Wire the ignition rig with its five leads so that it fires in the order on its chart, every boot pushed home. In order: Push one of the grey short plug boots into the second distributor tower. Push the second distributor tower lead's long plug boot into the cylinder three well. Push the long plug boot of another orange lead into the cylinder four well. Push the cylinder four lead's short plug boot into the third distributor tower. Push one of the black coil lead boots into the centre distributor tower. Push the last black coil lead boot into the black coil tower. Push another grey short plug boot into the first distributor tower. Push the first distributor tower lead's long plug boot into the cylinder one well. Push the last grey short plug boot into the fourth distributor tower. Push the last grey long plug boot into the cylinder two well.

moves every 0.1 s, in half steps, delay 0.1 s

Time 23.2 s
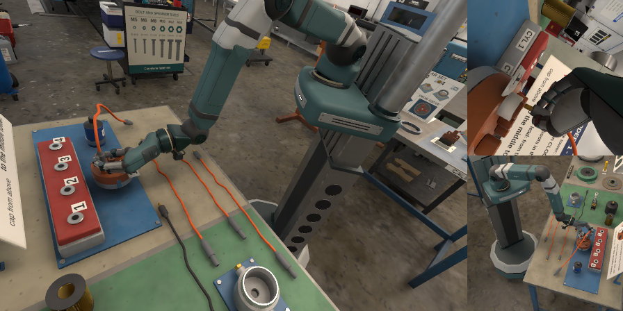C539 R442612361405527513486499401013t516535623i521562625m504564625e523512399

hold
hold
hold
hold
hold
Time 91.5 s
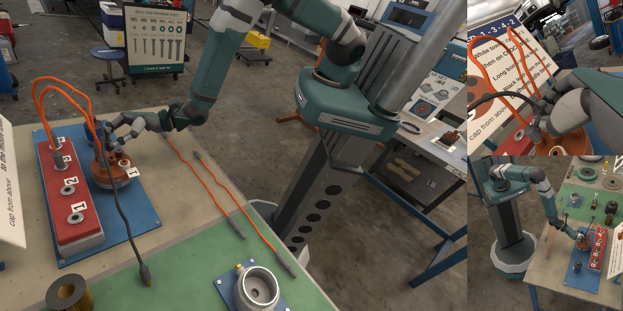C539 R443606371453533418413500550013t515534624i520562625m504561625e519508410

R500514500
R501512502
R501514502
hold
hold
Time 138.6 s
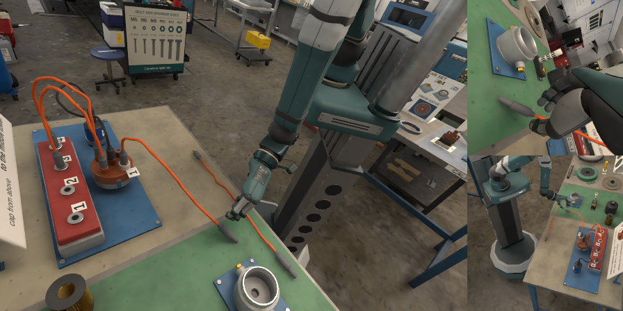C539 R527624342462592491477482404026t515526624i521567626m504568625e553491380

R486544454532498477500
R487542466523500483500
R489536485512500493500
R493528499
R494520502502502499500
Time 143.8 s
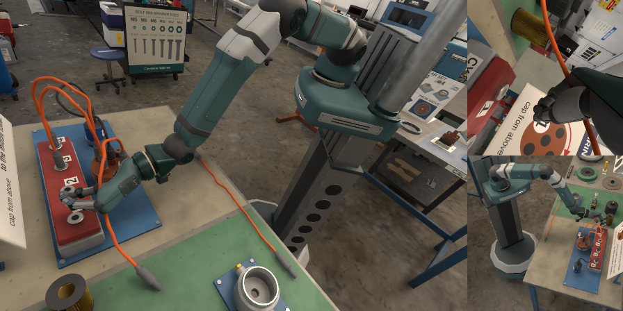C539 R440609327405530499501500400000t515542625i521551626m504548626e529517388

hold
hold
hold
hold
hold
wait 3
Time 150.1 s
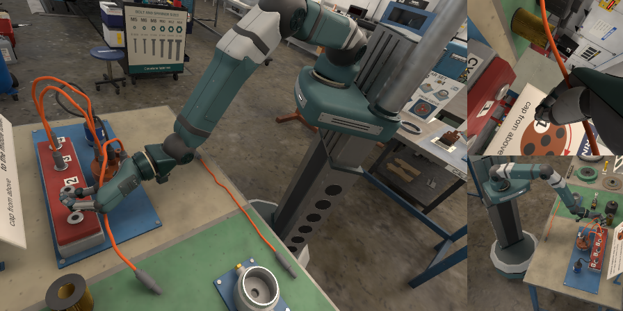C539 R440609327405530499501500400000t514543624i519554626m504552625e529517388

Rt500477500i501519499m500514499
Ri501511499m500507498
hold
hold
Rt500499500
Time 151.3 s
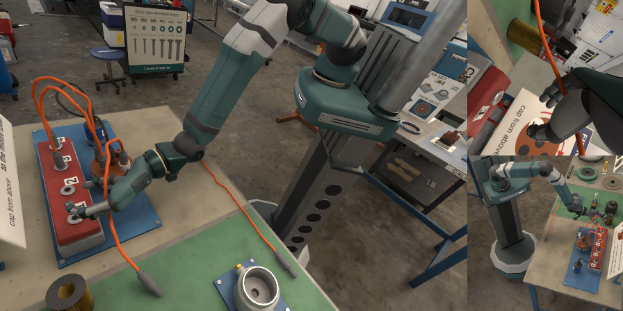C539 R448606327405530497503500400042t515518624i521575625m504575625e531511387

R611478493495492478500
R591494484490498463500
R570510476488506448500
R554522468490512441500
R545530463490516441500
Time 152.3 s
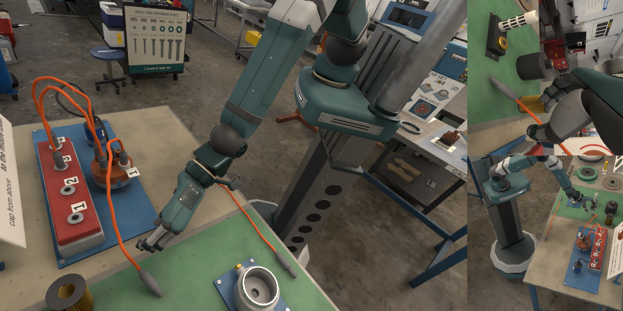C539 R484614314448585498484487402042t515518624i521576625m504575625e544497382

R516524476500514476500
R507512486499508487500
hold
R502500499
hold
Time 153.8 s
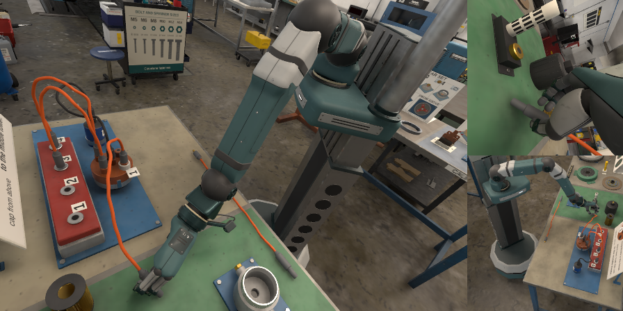C539 R485634302454588490477477405024t516529623i521567625m504568624e542519374

hold
Ri500502501
hold
hold
R498498501
R498496501
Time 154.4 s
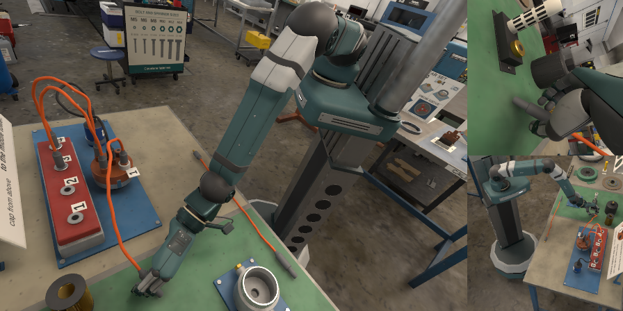C539 R484635302453588489477476406029t515525624i521569626m504569625e542520374

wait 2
R498500501
hold
Rt500505500i500494500m500495500
hold
Ri500494500m500495500
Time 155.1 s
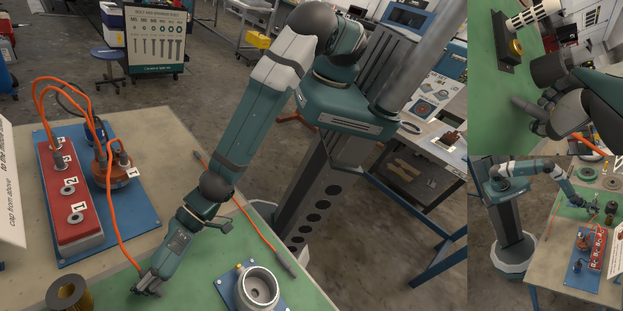C539 R484635302453588490477476406024t515527624i521566626m504566626e542520374

Rt500504501i500494500m500494500
Ri500494500m500495500
Rt500499500i500499500m500494500
Rt501506498i499495498m500498499
Rt502517495i499490496m500497498
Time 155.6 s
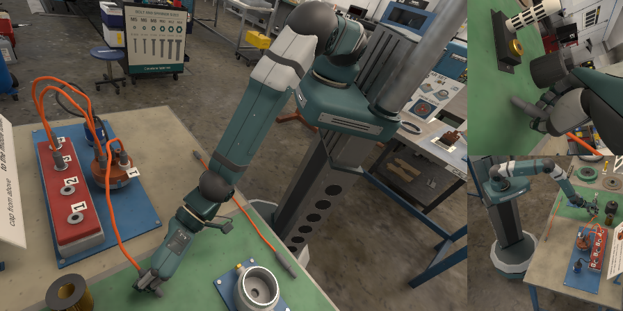C539 R484635302453588490477476406016t515528625i521560626m504559626e542520374

Rt502526491i499485494m500494496
Rt503527490i499483493m500492496
hold
hold
R500486500t503525491
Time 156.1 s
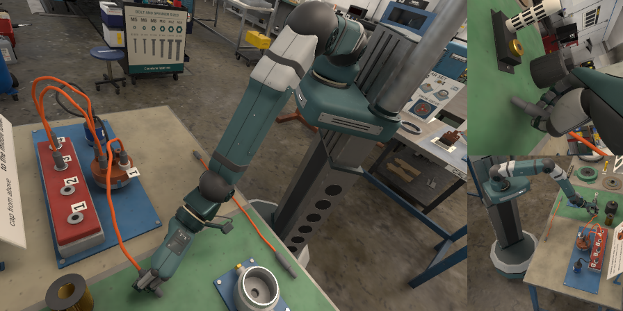C539 R484635302453588490477476406012t515532624i521559625m503559625e542520374

R500468500
R495440504501498502500
R489418509503498507500
R471414519506494515500
R451428528510492524500
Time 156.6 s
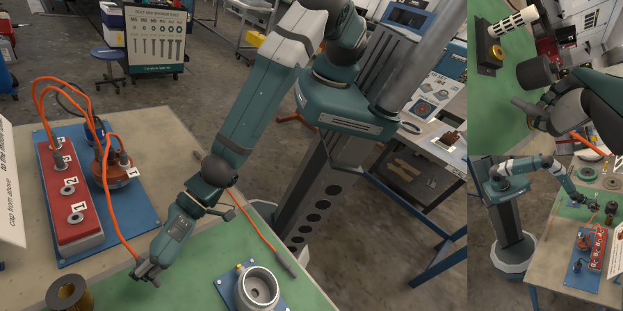C539 R482621303450586490479477405012t515532624i521559625m503559625e543511376

R433448536513492529500
R421464539514492533500
R416476543514492537500
R418484547516492541500
R419488549516492546500
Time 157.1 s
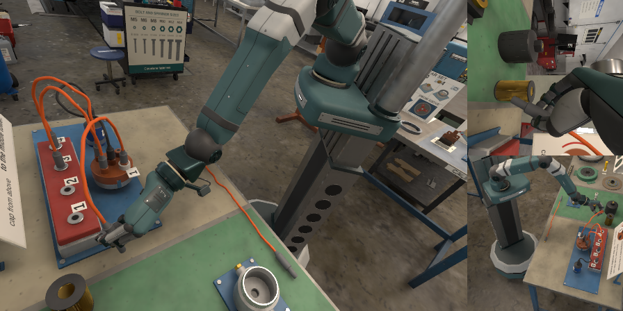C539 R463610313428570495492484402012t515532624i521559625m503559625e539505382

R419490550516494547500
R426494550517496545500
R432498545515498539500
R450508535513500529500
R465514524509500520500t502525491
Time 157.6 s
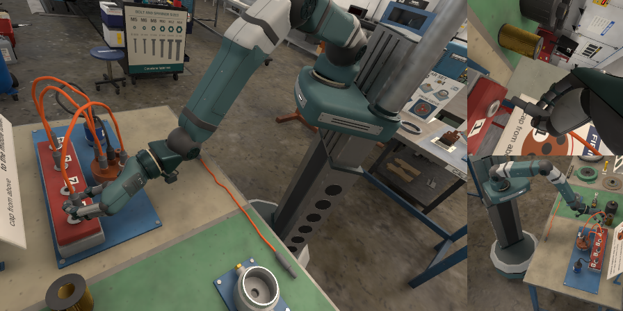C539 R444607324408539499500497400012t515532624i521559625m503559625e531512387

R481510512505500511500
hold
hold
hold
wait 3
R498510501500500496500
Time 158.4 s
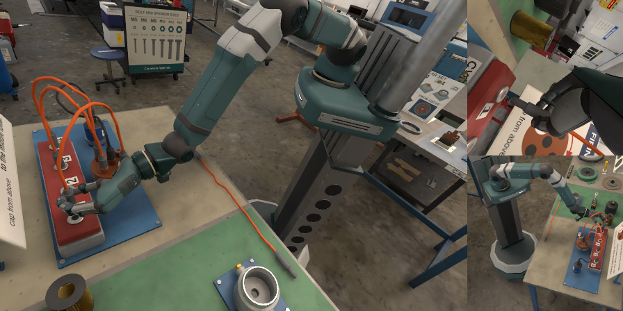C539 R440609326406533500500500400012t514532624i521559625m503559625e529516388

R497520499503502492500
R497518499503500492500
R499512498
R500510500
R500512500
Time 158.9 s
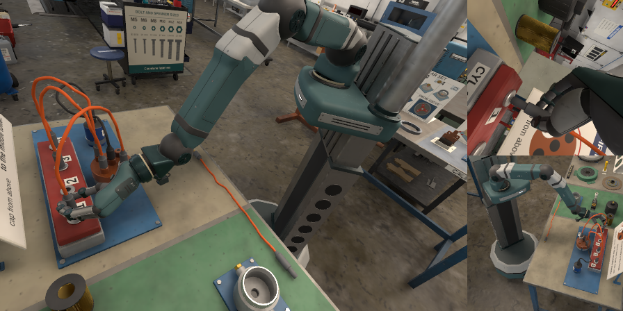C539 R440613326407537501500502400012t514532624i521559625m503559625e529518388

hold
hold
hold
hold
R501500502
R501502502t503529488i499480492m501491496
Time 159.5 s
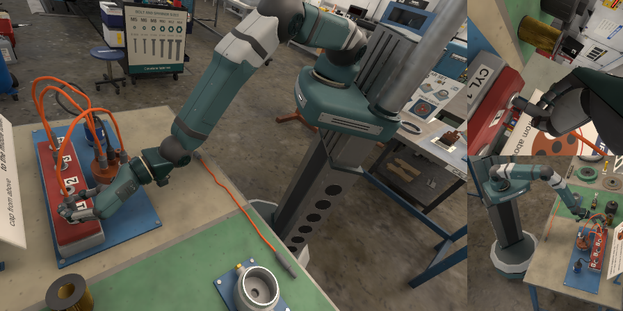C539 R440614326407537501500502400012t514532624i521559625m503559625e528520388

R501510502t503534485i499477490m501489495
R501518502500500500500t504535484i499476489
R501522502
R502524504i500475489
R500528504
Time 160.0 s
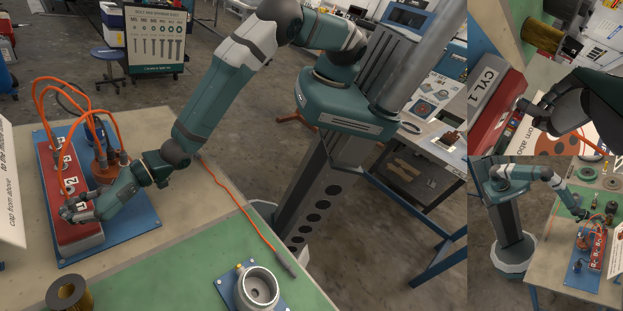C539 R440616326407536501500501400012t513532624i519560626m503559625e528522387

R501528506
R502534510
R500540511
R499530507
R501528506
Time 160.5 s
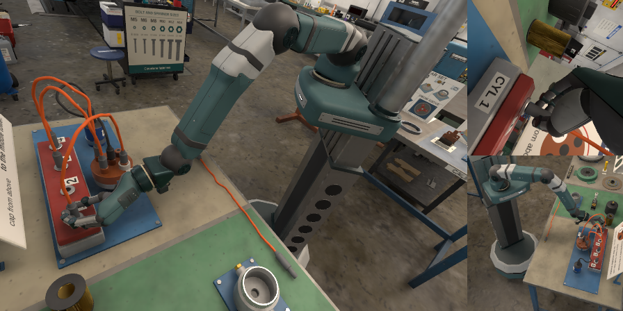C539 R440620327406535500500500400012t513533624i523560626m503559625e528526387

hold
hold
hold
R500516504503500497500t504518494i498487495m501494497
R501506502502500499500t501500500i500499500m500499500
R501502502500500500500t500498500i500502500m500502500
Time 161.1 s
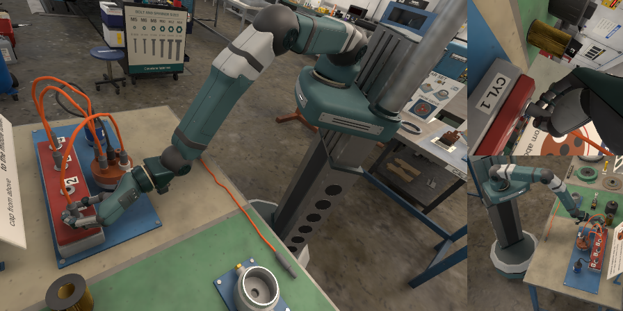C539 R440620327406535500500500400013t512533624i522560626m503560625e528526387

R503498501t500496500i501504500m500504500
R513492501500498500500t501492500i500509499m500509499
R530490504t502493500i499509499m501508499
R561486519498498494500t503497500i499505499m501504500
R586484537493500488500i499500500
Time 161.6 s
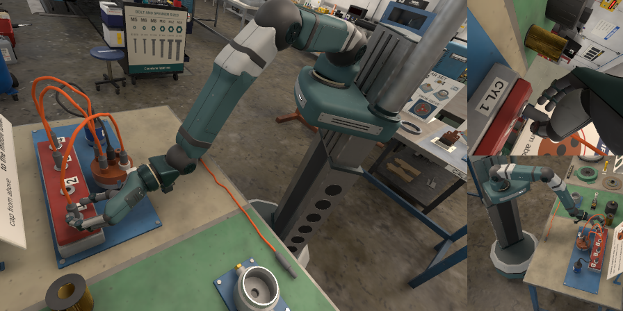C539 R444619327407536499501499400031t513524624i522570625m504570625e528523387

R593482558489504481500
R586486576489510474500
R572492591488516468500
R561498600491520465500
R548504606493524464500
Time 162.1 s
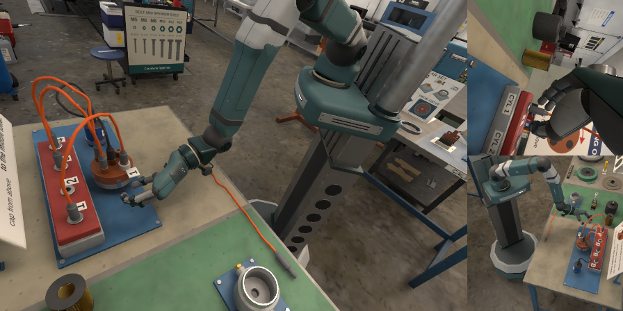C539 R467616344416554502492491401029t515525624i521569625m504569625e532505389

R539510610493528464500
R532514613490532463500
R528514614490536463500
R529514616489538465500
R531514617488540468500
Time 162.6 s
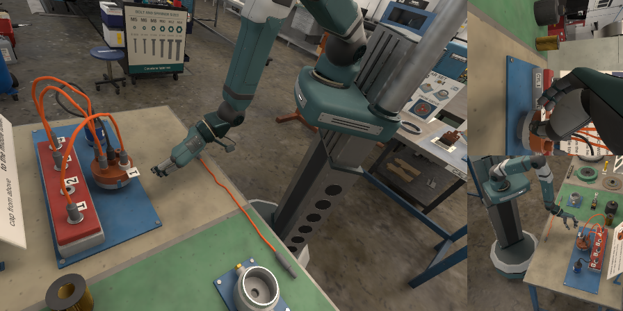C539 R478620372440578515464490407029t515525624i521569625m504569625e531493400

R531514615486542469500
R530516614487544471500
R531520611486544473500
R531524602486542478500
R527528578491532484500
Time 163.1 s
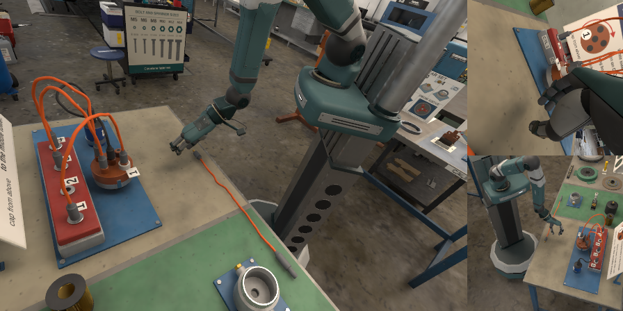C539 R487625400469593521430493429029t515525624i521569625m504569625e528489413

R521528552496520491500
R512518528498510496500
R503506512
hold
hold
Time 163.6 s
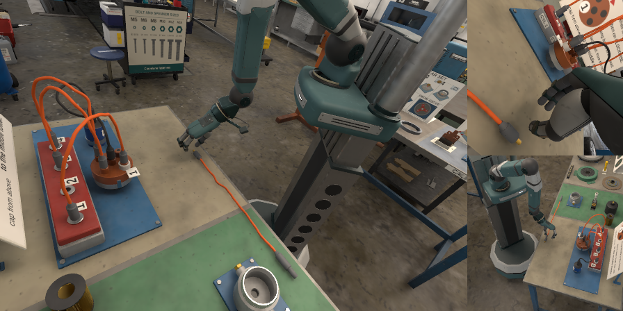C539 R491629409477595521421494438029t515525624i521569625m504569625e524491419

hold
hold
hold
R498500501
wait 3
R497496488504492505500t501503500i500497500m500499500
R492490473507482512500t502514497i499490498m500495499
R488480453511470521500t501504499i500496499m500498499
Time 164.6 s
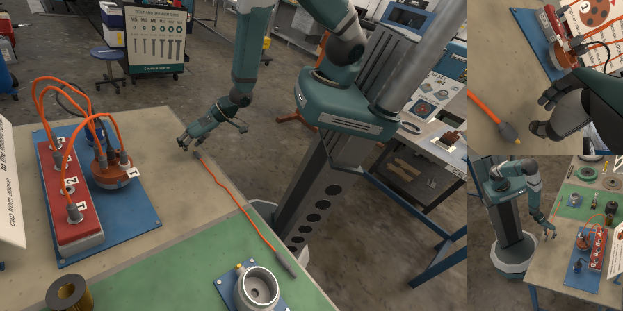C539 R491629409475594522423494437028t515525624i521568625m504569625e524492418

R484474439516462528500t501515496i500490497m500494498
R481470432519458533500t499499501i500499500m500499500
R479470431518460536500t501509497i500493498m500496499
R479468431519462538500t499491503i500506502m500501502
R476466430519464538500
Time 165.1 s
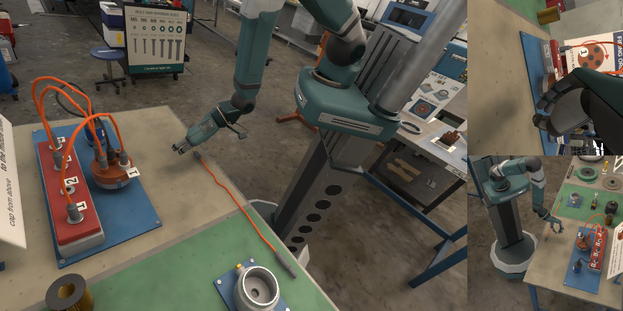C539 R485622394446581522449489415009t516537622i521558623m504564624e527492410

R473466429519466540500i500507502m500502501
R470466430520468541500
R463466431519470544500
R460468432519474544500
R451474443518482540500
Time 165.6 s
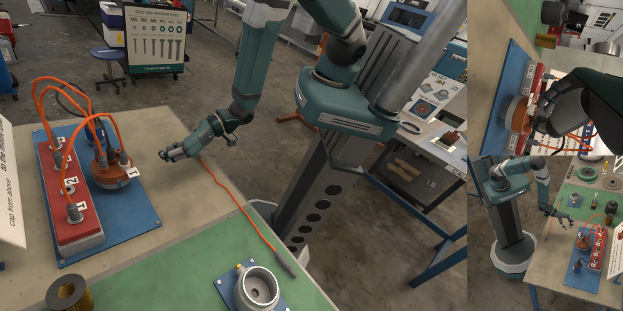C539 R476612376416553514480493402021t515529625i521565625m504565625e530495401

R446480456514488533500
R449488474509496520500
R460492489504500509500
R478496499
R491498500
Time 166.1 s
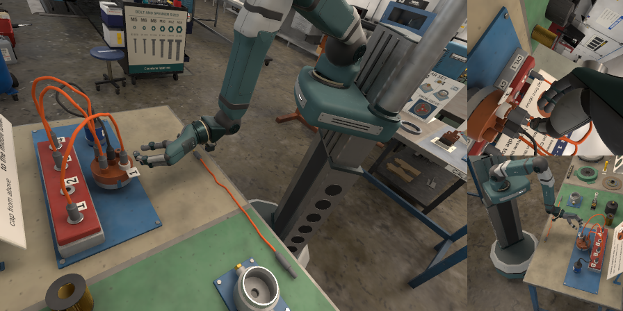C539 R463607366405530510490500401021t515529625i521565625m504565625e528500399

hold
hold
hold
hold
R490500502500502500500
R478502505
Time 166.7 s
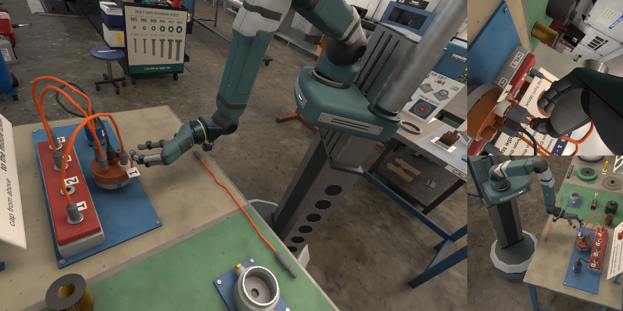C539 R462607366405530510489500401021t515529625i521565625m504565625e528500399

R464502507499504503500
R453502507499506503500
R448502510500506500500
R449504509500506500500
R458502508500506500500
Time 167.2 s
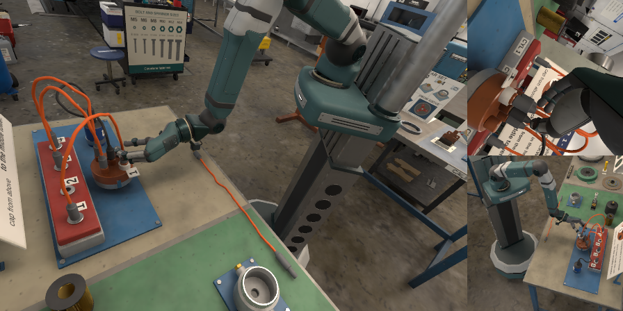C539 R451607368405529515485500401021t515529625i521565625m504565625e525503401

R466502506
R476502504
R482502504500502500500
hold
hold
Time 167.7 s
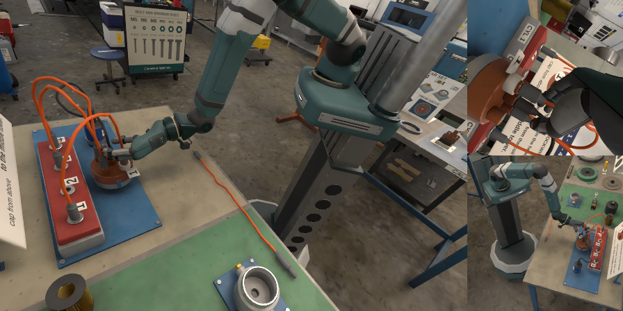C539 R444608370406529517482500402021t515529625i521565625m504565625e523505403

hold
hold
Rt500506500i500495500m500495500
hold
Rt500506500i500495500m500495500
Rt500505500i500495500m500495500
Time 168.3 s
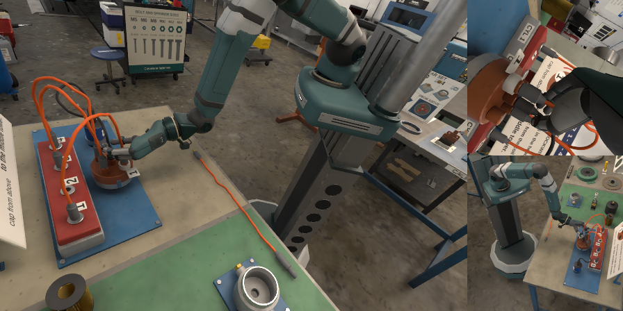C539 R444608370406529517482500402012t515534625i521561625m504561625e523505403

Rt500505500i500495500m500495500
Rt500505500i500494500m500495500
Rt500500499i500499500m500495500
Rt500500499m500494499
Rm500493499
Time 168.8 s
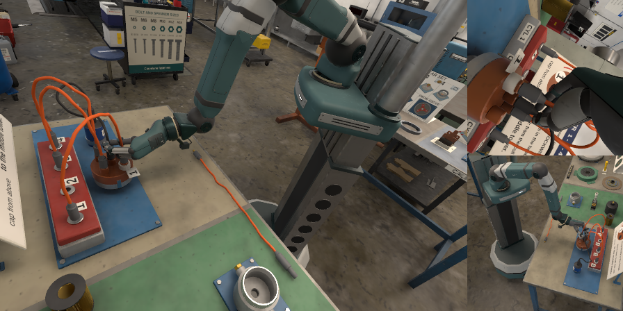C539 R444608370406529517482500402005t515536625i521557626m504555626e523505403

Rm500494499
Rm500494499
Rt501507498i500496498m500497498
Rt501513496i499492497m501496497
Rt501512497
Rt501509497i500496499m501497498
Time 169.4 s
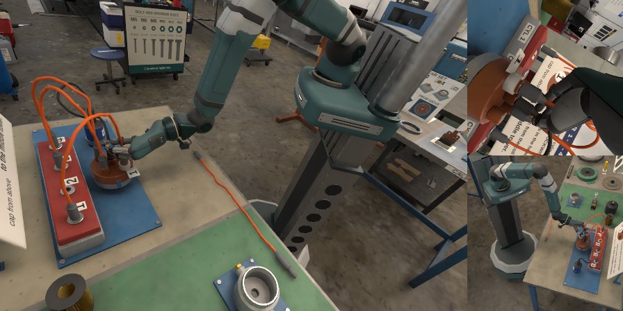C539 R444608370406529517482500402003t515535625i521554625m504552626e523505403

hold
Rt501508498
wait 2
R498506501
R498514501
R499520503
R499524503
R499524503
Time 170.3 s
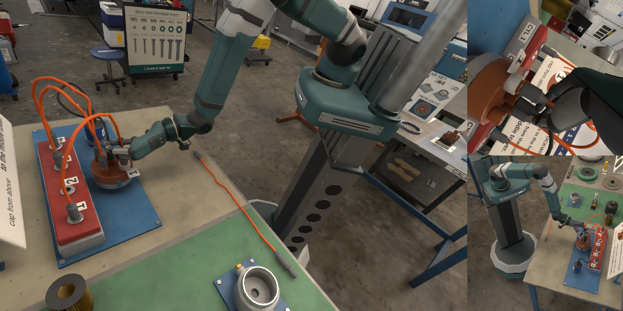C539 R444608370406528517482500402003t514536625i521554625m504553626e523507403

R499522503500500496500
hold
hold
R500522500
hold
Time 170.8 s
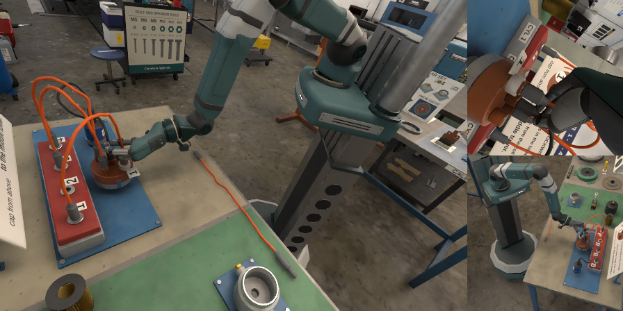C539 R444609369406528517482499402003t513536625i521554625m504553626e523507403

R499522498
R499522498
hold
hold
R498516501t503507498i500498499m500497499
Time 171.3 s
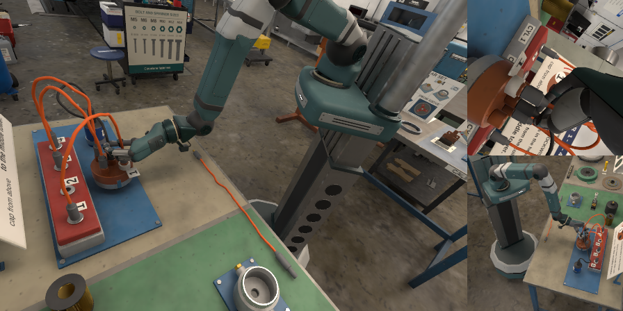C539 R444609369405528517482499402003t512535625i521554625m504553626e523508402

R499510503t503502499i500503500m500503500
R499506503t503495500i500509501m500510500
R499500503t503493500i501510501m500511500
Rt502493500i501510501m500510500
R501498502i501507500
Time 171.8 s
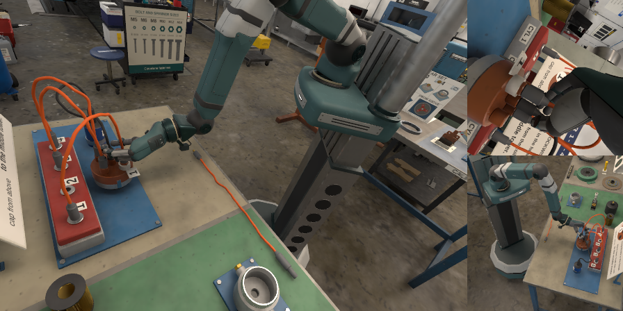C539 R444609369406529517482500402017t515530625i521563625m504562625e523506403

R511494500t500499500i500502500
R525490498500498500500i500499500m500504500
R561488491500494500500
R594488485500490500500m500499500
R612492486499488498500
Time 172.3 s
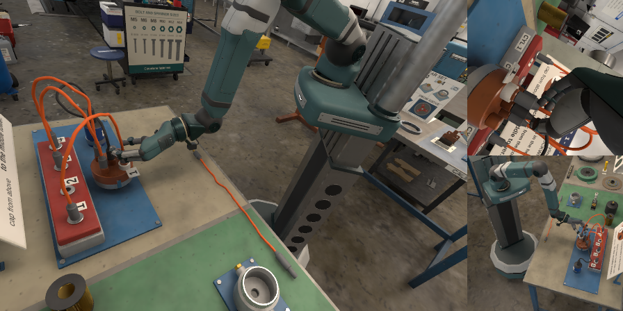C539 R453607368406530514485500401023t515528624i521565625m504567625e525503402

R612496493498488494500
R601502513495496478500
R586506537490506463500
R560512557487518455500
R536518567484526454500
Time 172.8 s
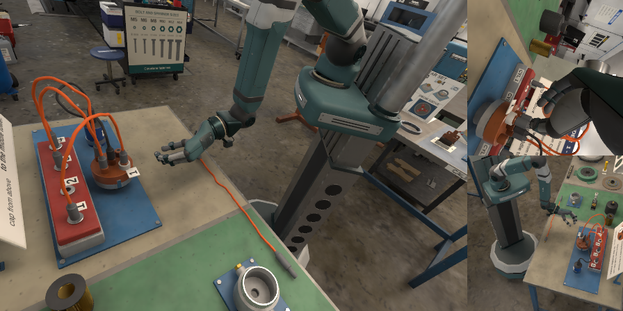C539 R478608371412547510487497401022t515528624i521565625m504565625e532494399

R518524571484532454500
R510524572483536457500
R507526571482538460500
R507528571483538461500
R509530570482540464500
